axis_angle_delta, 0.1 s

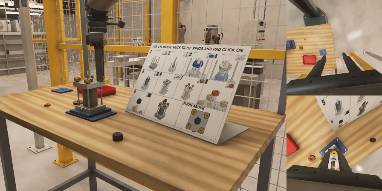R 515 -260 984, 0 0 -100, -75 -66 1, 30. L 560 383 1296, -1 0 -100, -1 100 0, 70. Base. Camera -100 -953 1140, 76 60 -24, 62 -79 -1

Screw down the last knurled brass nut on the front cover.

right position: 0.0 0.0 0.0; rotation: 0.00 0.00 1.00 37.0
left position: 0.0 0.0 0.0
base: 0.0 0.0 0.0
